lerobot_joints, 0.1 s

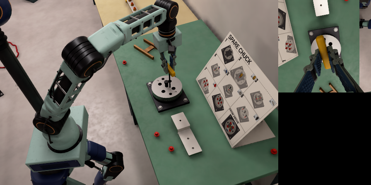R joints 19 33 62 84 151 -79 116, 499 201 240, 1 2 -100, -95 -32 -1, 17. Torso joints 330. Base. Camera 416 -611 1015, -5 66 -75, 99 -6 -12
{"j1.pos": 18.7, "j2.pos": 32.7, "j3.pos": 62.2, "j4.pos": 84.4, "j5.pos": 151.5, "j6.pos": -79.4, "j7.pos": 115.8, "grip.pos": 12, "t1.pos": 330.1, "forward.pos": 0.0, "left.pos": 0.0, "turn_left.pos": 0.0}

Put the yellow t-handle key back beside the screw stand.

{"j1.pos": 27.9, "j2.pos": 33.2, "j3.pos": 66.4, "j4.pos": 87.1, "j5.pos": 149.4, "j6.pos": -79.1, "j7.pos": 113.9, "grip.pos": 0, "t1.pos": 330.3, "forward.pos": 0.0, "left.pos": 0.1, "turn_left.pos": 0.0}
